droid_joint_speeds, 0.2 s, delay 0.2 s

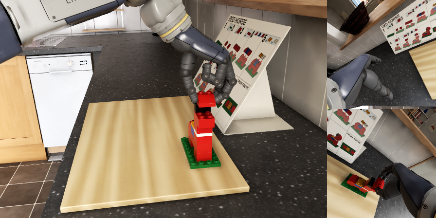R joints 69 74 -73 84 56 -70 28, 567 -428 1062, 1 2 -100, 96 -28 1, 26, tips 15 27 124, 23 68 125, 6 68 125, -10 42 56, -22 42 51. L joints 37 92 -60 96 64 -98 51, 536 147 1218, 0 0 -100, -100 0 0, 96, tips 15 12 123, 21 -106 124, 4 -106 125, -13 -107 122, -28 -104 102. Torso joints 659. Base. Camera 286 -906 1253, 35 86 -36, 92 -39 -3

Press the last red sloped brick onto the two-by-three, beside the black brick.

[0.01, -0.06, -0.04, 0.00, -0.05, 0.05, 0.00, 0.89, 0.000, 0.000, 0.000, 0.000, 0.000, 0.000, 0.000, 0.000, 0.000, 0.000, 0.000, 0.000, 0.000, 0.000, 0.000, 0.00, 0.00, 0.00, 0.01, 0.00, 0.00, 0.00, 0.00, 0.000, 0.000, 0.000, 0.000, 0.000, 0.000, 0.000, 0.000, 0.000, 0.000, 0.000, 0.000, 0.000, 0.000, 0.000, 0.000, 0.000, 0.000, 0.00]
